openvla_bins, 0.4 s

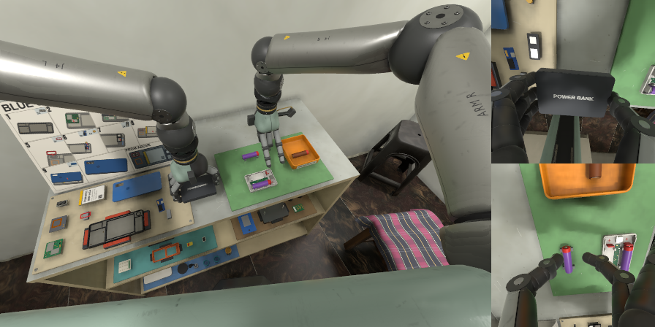R 63 -73 715, 1 61 79, 32 75 -58, 26, tips 0 -23 145, 23 103 129, 0 21 146, -23 102 130. L -143 69 603, -1 59 81, 94 -26 20, 94, tips 0 57 145, 23 -54 147, 0 -55 147, -23 -55 147. Base. Camera 626, 0 -58 -81

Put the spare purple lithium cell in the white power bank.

97 138 141 127 128 128 53 128 128 128 128 128 128 128 128 128 128 128 128 128 128 128 128 128 128 159 128 128 128 128 128 128 128 128 128 128 128 128 128 128 128
